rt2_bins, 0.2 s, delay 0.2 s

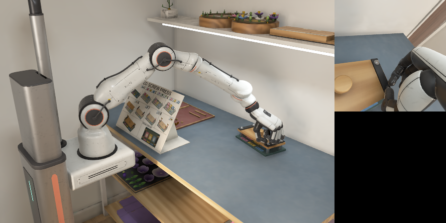R 747 -384 55, 2 -3 -100, 47 -88 3, 0, tips 25 52 154, 26 80 156, 9 62 96, -14 59 85, -30 57 77. Base. Camera -477 -1168 799, 57 72 -38, 78 -62 -1

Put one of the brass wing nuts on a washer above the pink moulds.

0 128 128 128 128 128 128 242 128 128 128 128 128 128 128 128 130 128 128 130 128 128 129 128 128 128
